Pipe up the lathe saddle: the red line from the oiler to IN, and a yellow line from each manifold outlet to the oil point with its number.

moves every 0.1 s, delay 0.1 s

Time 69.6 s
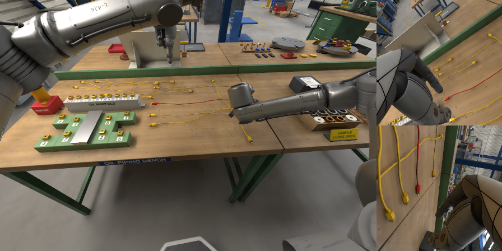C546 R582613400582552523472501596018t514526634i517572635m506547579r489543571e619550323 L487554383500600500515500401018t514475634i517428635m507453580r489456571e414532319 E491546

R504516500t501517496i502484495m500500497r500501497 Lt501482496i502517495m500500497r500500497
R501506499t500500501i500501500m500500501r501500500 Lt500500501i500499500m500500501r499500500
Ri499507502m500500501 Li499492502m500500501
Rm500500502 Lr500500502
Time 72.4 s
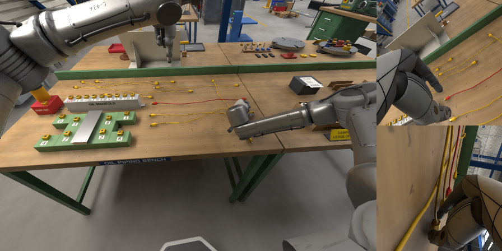C546 R585635402583551524472499596011t515531634i516569635m507547580r489543571e616563325 L486553382500600500515500401016t515472635i516427635m507453580r489456572e414532319 E491546

Rt501516495r500500497
R500500499t500508497i501494498m500500499r500500499
R499499499t499499500i500504501m500500502r500500502
Rt498492501i499510502r500500503
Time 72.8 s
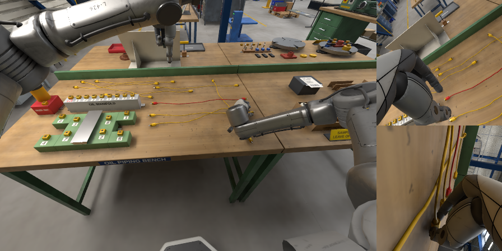C546 R585635402583551524472500596003t516536633i517564633m507547577r489543568e616563325 L486553382500600500515500401016t515472635i516427635m507453580r489456572e414532319 E491546

Rt499494502i499508502m500500502
Ri499507502m500500502
hold
R500501499
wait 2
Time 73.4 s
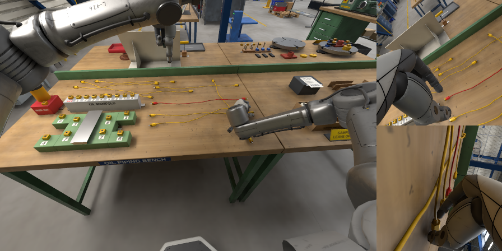C546 R585635402583551524472499596014t515530635i516572636m507547580r489543571e616563325 L486553382500600500515500401016t515472635i516427635m507453580r489456572e414532319 E491546

Rt501506500i500496500
Rt501508500i500494500
R500501499i501493500
Rt502509499i501493500
Rt502510499i501493500
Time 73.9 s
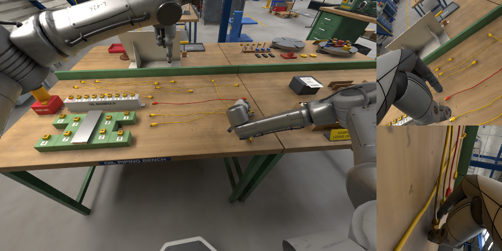C546 R585635402583551524472500596009t515532636i516568636m507547580r489543571e616563325 L487553382500600500515500401016t515472635i516427635m507453580r489456572e414532319 E491546

Ri501492499
Ri501492499
Rt502515495i503486495m500500499r500500499
Rt503525490i504477490m500500496r500500497
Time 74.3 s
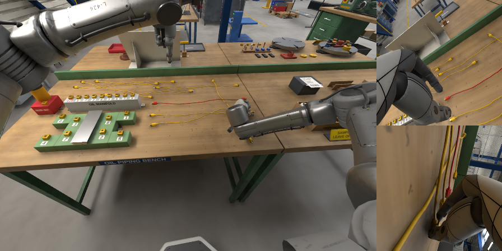C546 R585635402583551524472500596004t516535636i517564637m507547580r489543571e616563325 L487553383500600500515500401016t515472635i516427635m507453580r489456572e414532319 E491546

Rt504533486i506470485
Rt504532486i506471486m500500496r500500497
Rt504532487m500500497r500500497
Rt504531487m500500497r500500497
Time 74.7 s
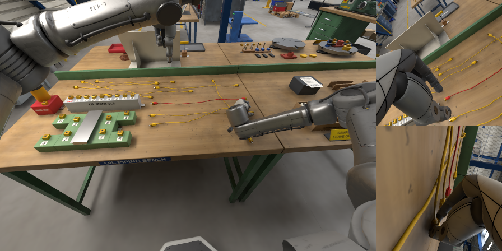C546 R585635402583551524472499596002t516537635i517562636m507547576r489543568e616563325 L487553383500600500515500401016t515472635i516427635m507453580r489456572e414532319 E491546

Rt504531487m500500497r500500497
Rt504531487m500500497r500501497
R499501498t505538482i507466482m500500497r500501497
R499499498t505540481i507464481m500500497
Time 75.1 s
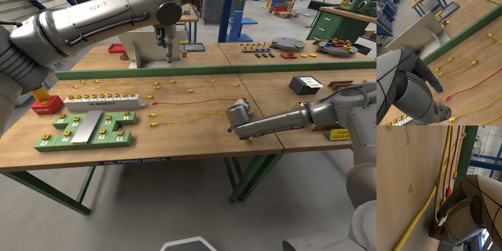C546 R585635402583551524472499596002t516537635i517562636m507547572r489544564e616563325 L487553383500600500515500401016t515472635i516427635m507453580r489456572e414532319 E491546

R499495499t505540480i507464480m500500497r500501498
R499488499t505539481i508464480m500501498
R498481500500501502500t504536483i506466482m500501498r500501499
R496476500500501504500t503528489i505473488m500501498r500501499
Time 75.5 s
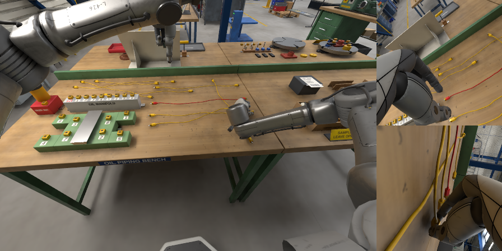C546 R585633401582551524472500596001t516538635i517562636m507548569r489545561e616562324 L486553382500600500515500401016t515472635i516427635m507453580r489456572e414532319 E491546

R493474502499501507500t502520493i503481493m500501498e501484501
R490474504499502510500t502520493i503482493r500501499
R488475506499503514500t502520493
R487477508499503517500t502520493m500500501
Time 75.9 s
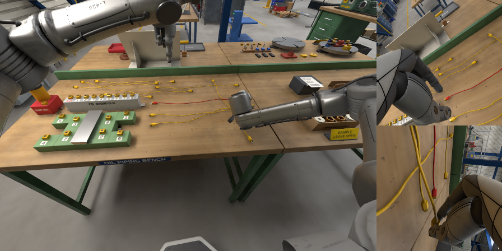C546 R583623403577560522474498597002t516537635i517563636m507549567r489546560e618555323 L486553382500600500515500401016t515472635i516427635m507453580r489456572e414532319 E491546

R486478508498503518500t502520493
R485477508498503518500t502520493
R486477508499503518500t502520493i503480492
R486478508499503518500t502520493r500500501e501489499
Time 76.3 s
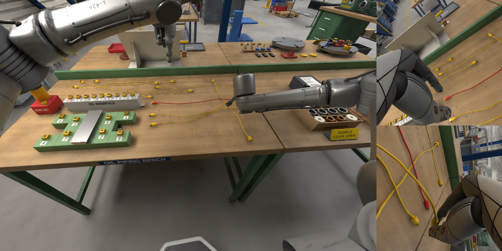C546 R576614407560578517480495598002t516537635i517563636m507549567r489547559e620550322 L486553382500600500515500401016t515472635i516427635m507453580r489456572e414532319 E491546

R486479508498503518500t502520493
R487480507498503518500t502522492i504479491 L498501499500500501500
R489482506499503518500t502520493i504481493 L495505500500500503500
R491483506499503517500t502520493 L492509501500500506500
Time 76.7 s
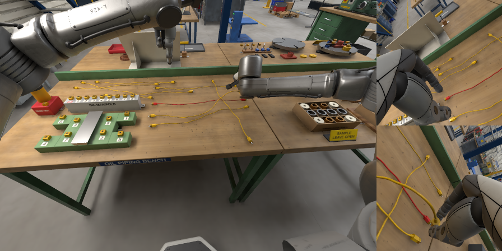C546 R569608410537592512486493599002t516537635i517562636m507549567r489547560e621547321 L486554382499600500515500401016t515472635i516427635m507453580r489456572e414533319 E491546

R494486504499503516500t502520493 L488515503499501509500
R496489502499503515500t502519493i501480492 L485520504499501512500
R498492501499502514500t502519493 L482525505499501515500
R500493500499502514500t502520493 L480528506498501517500
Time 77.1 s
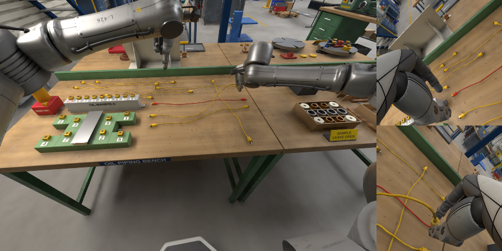C546 R566602412514599509493492599002t516538635i519563636m507549567r489547560e623545319 L481561384486599499514500401016t515472635i516427635m507453580r489456572e414534319 E491546

R500493500499503514500t502520494 L478531507498501518500
R500493500499503514500t502520494 L478532508498501518500
R500494499499502514500t502520493e505500495 L477532507498501518500
R500494500499502514500t502520493e505498494 L477532507498501519500
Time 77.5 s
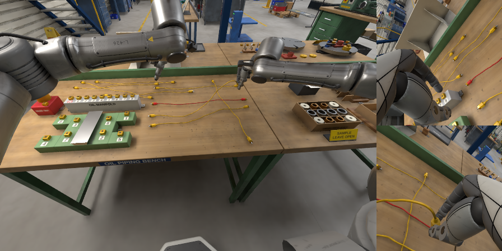C546 R565600413494600506498493600002t516537635i517563636m507549567r489547560e627546315 L471574388461592496512501401016t515472635i516427635m507453580r489456572e416537320 E491546

R500494500499503514500t502520493e505501495 L477532507499502519500e508510503
R500494499499503514500t502520493 L477532507499502518500e509511504
R500494499499502514500t502520493 L477531507499501518500e510511504
R500495499499502514500t502520493 L477533507498501518500
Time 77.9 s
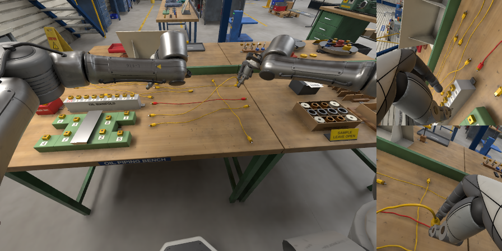C546 R564597413473596505503495600002t516538635i517563636m507549567r489547560e630545312 L460587391437577494510501400016t515472635i516427635m507453580r489456572e418541322 E491546

R498496500499503514500t502520493 L481533507498501517500
R495498499499502512500t502520493 L487534506499501515500
R492501498499501509500t502520493 L497535504499501512500
R488503497499501506500t502520493 L506534503500501508500
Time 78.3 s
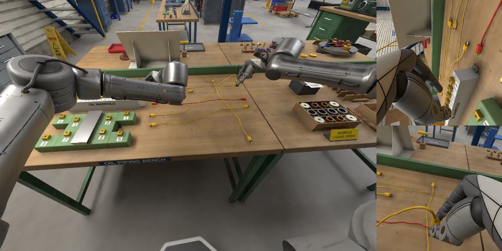C546 R563596414455589505507498600002t516538635i517563636m507549567r489547560e632546309 L452601395419558493509500400016t515472635i516427635m507453580r489456572e423548323 E491546

R485505496499501504500t502520493 L513532502500501504500
R484506496t502520493 L517527501e527519503
R486505497t502520493 L515520500
R490503497t502520493 L511512499501501500500
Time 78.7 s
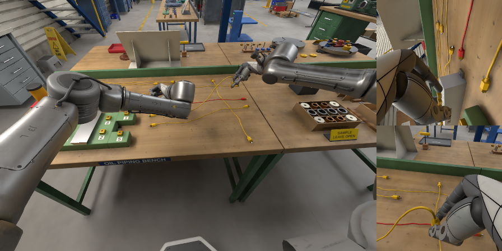C546 R557598413449586504508500600002t516538635i517563636m507549567r489547560e631549310 L456615396415552493508500400016t515472635i516427635m507453580r489456572e433558325 E491546

R494501497t502520493 L505507498
Rt502520493
Rt502520493 L499499499
Rt502520493
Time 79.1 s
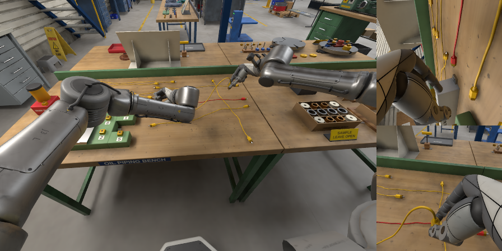C546 R555599412449586504508500600002t516538635i517563636m507549567r489547560e631550311 L460619396414551494507500400016t515472635i516427635m507453580r489456572e437561325 E491546

Rt502520493
Rt502520493 L498503498500499500500t501497499
Rt502520493 L496510498500498500500t501491498i501505499r500500499
Rt502520493 L494519498500498500500t501498500i500501500r500501500
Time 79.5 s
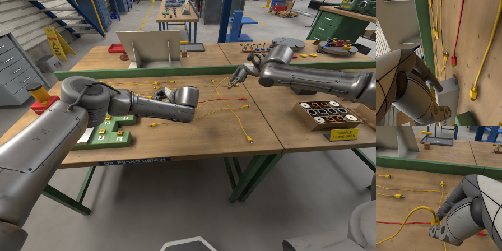C546 R555599412449586504508500600002t516538635i517563636m507549567r489547560e631550311 L460619397414551493508500400015t515472635i516427635m507453580r489456572e437561325 E491546

Rt502520493 L493526499500497500500t500497499i500503499r500501500
Rt502520493 L494528498t500489497i501512497m500500498r500500498
R499499499t502520493 L496523498500499500500t502479493i503521493m500500496r500500497
Rt502520493 L498517498t501482494r500500497
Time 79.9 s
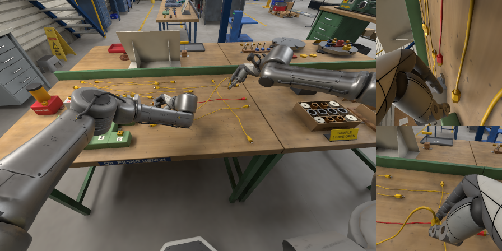C546 R555599412449586504508500600002t516538635i517563636m507549567r489547560e631550311 L457630396415551490512500401005t516464633i517433634m507453579r489457571e439568324 E491546

Rt502520493 L499511499500500499500t498513504i498488504m500500502r500500502
Rt502520493 L499511498t497517504i498484505m500500502
Rt502520493 Lt497517504i498485504m500500502
Rt502520493 L499502499t499507501m500500502
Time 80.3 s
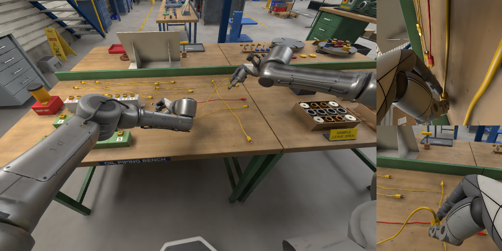C546 R555599413449586504508500600002t516538635i517563636m507549567r489547560e630550312 L457635397415551489512500401007t516466634i516432635m507453579r489457571e440573324 E491546

Rt502520493 Lt500499499
Rt502520493 Li499492501m500500501
Rt502520493 Lt500497500
Rt502520493 Lt500499500
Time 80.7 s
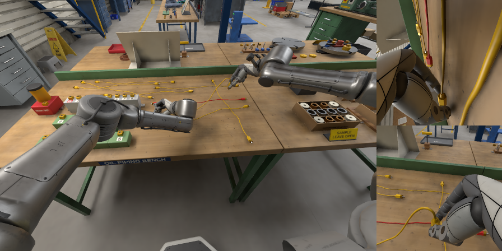C546 R554599413449586504508500600002t516538635i517563636m507549567r489547560e630550312 L457635396415551490512500401014t515471634i516429636m507453581r489457571e440573324 E491546

Rt502520493 Lt500497500i500503500
Rt502520493 Lt501494500i501506500
Rt502520493 Li501507500
Rt502520493 Lt501494500i501508500
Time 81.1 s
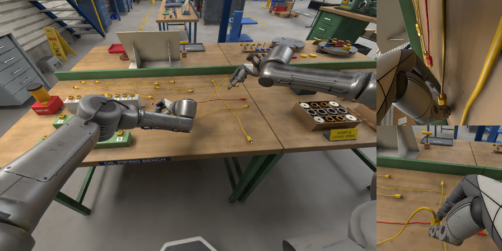C546 R554599413449586504508500600002t516538635i517563636m507549567r489547560e630550312 L457635397415551490512500401012t515469635i516429636m507453580r489457571e440573323 E491546

Rt502520493 Lt501493499i501509499
Rt502520493 L498502498t501493500i501511499
Rt502520493 Lt501493499i501511498
Rt502520493 Lt501493499i501511498
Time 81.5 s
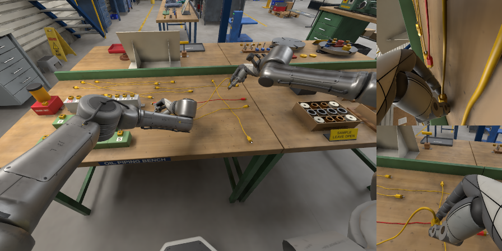C546 R554599413449586504508500600002t516538635i517563636m507549567r489547560e630550312 L457635397415551490512500401006t516465635i516433637m507453580r489457571e440573323 E491546

Rt502520493 Lt501492498i502511497
Rt502520493 Lt502481494i504521493m500500497r500499498
Rt502520493 Lt503471488i506531486r500500497
Rt502520493 Lt504469487i507534484m500500496r500500497
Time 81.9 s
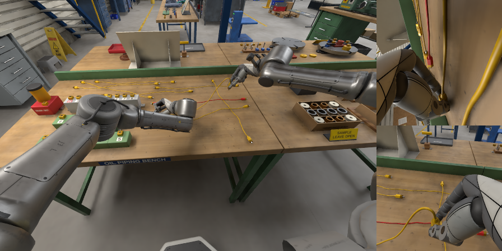C546 R555599413449586504508500600002t516538635i517563636m507549567r489547560e630550312 L457635397415551490512500401002t516463635i517436637m507453579r489456570e440572323 E491546

Rt502520493 Lt503470487m500500497r500500497
Rt502520493 Lt503470487m500500497r500500497
Rt502520493 Lt503470488m500500497r500500497
Rt502520493 Lt503471488m500500497r500499497
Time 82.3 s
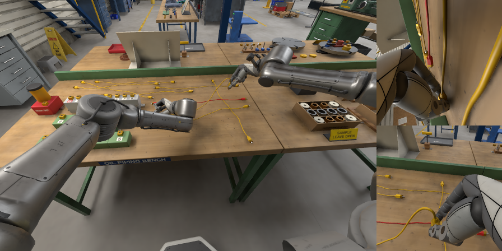C546 R555599413449586504508500600002t516538635i517563636m507549567r489547560e630550312 L457635397415551490512500401001t516462635i517437637m507453575r489456566e440572323 E491546

Rt502520493 Lt503470488m500500497r500499497
Rt502520493 L499501498t504464483i508539479m500500497r500499497e504499501
Rt502520493 L499499498t505462482i509540478m500500497r500499497
Rt502520493 L499493498t505462481i509541477m500500497
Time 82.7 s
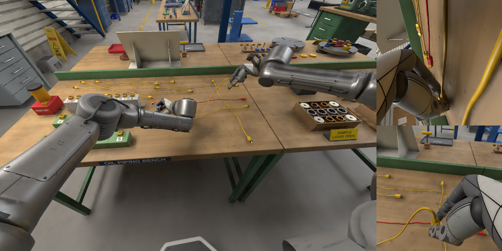C546 R555599413449586504508500600002t516538635i517563636m507549567r489547560e631550312 L457635397415551490512500401001t516462635i517437637m507453571r489455562e441572323 E491546

R498498498t502520493 L498484498t505462481m500499498r500499499
R494496497t502520493 L495474497500500497500t504465483i508538480m500499498r500499499
R489494497501499500500t502520493 L492467495501500494500t503473489i506531486m500499498
R483492497500497500500t502520493 L487465493501500490500t502480493i505524491m500499498r500499499e468475500
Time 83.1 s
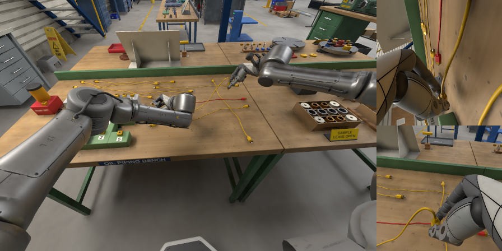C546 R553599412449586504508500600002t516538635i517563636m507549567r489547560e630550311 L456627396417554490512500401001t517462635i517437637m507452568r489454560e437567324 E491546

R477491497500497500500t502520493 L483466491500500487500t502476490i505528488e460473496
R472489496500497500500t502520493 L480465490500501484500t503472488i506531485e455475493
R469488496500496500500t502520493 L478463489501501482500t504468486i507534483m500500501e451477489
R468486495500495500500t502520493 L476462487501500482500t504464484i507537481
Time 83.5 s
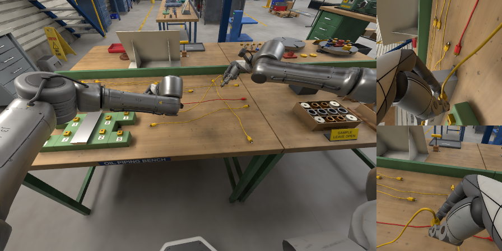C546 R543595411449586502503500600002t516538635i517563636m507549567r489547560e627550315 L450613392429570492510499400002t516463635i517438636m507451567r489453559e419556322 E491546

R468486495500495500500t502520493 L476463487501500481500t505461481i508539478r500500501
R468486496501496500500t502520493 L476462488500501481500t505461480
R468488496501496500500t502520493e482495515 L475463488500501481500t505461481
R468487496500496500500t502520493 L475463487501501481500t505461481
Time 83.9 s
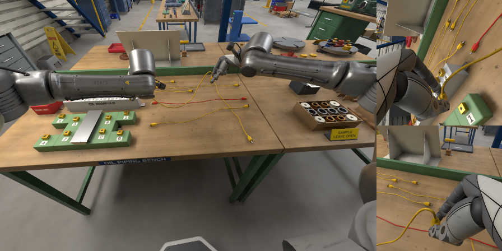C546 R530589410449586499496500600002t516538635i517563636m507549567r489547560e622549320 L441598387451587494508498400001t516462634i517438636m507451568r489453560e397547313 E491546

R468487495500496500500t502520493 L475464487501500481500t505462481
R468487495500496500500t502520493 L476465488500500481500t505461481
R470487496500496500500t502520493 L477466489500501482500t505461481e470488471
R471488496500496500500t501520493 L478467489501501483500t505461481e472488470
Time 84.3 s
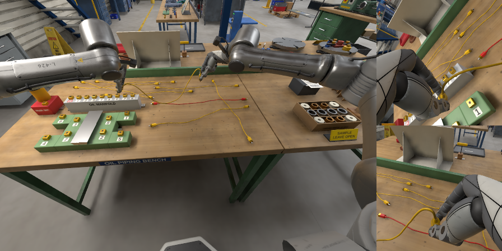C546 R516585408449586495490500600002t516538635i517563636m507549567r489547560e615547326 L432584383477597496506497400001t516462635i517438636m507451568r489453560e380542300 E491546

R470488496500496500500t501520493 L477466488501501482500t505461481
R470487496500496500500t501520493 L477466488501501482500t505461481
R473488496501496500500t501520493 L479470489501501484500t505461481
R479491497t501520493 L484476492500501487500t505461481
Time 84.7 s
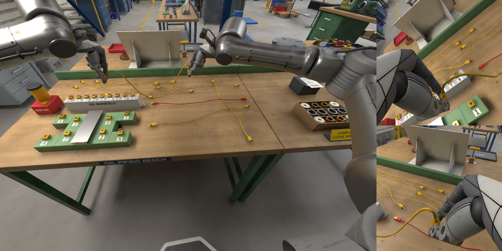C546 R503579407450586492484500599002t516538635i517563636m507549567r489547560e606545331 L423569378503600498503498400001t516462635i517438636m507451568r489453560e368537286 E491546

R487494497500498500500t501520493 L490484494500500491500t504464483i507537481
R493496498t501520493e493496503 L495491497500500495500t503472489i506529487m500500499r500500499
Rt501520493 L499495498t502480493i504521492
Rt501520493 Lt502480493i504521492
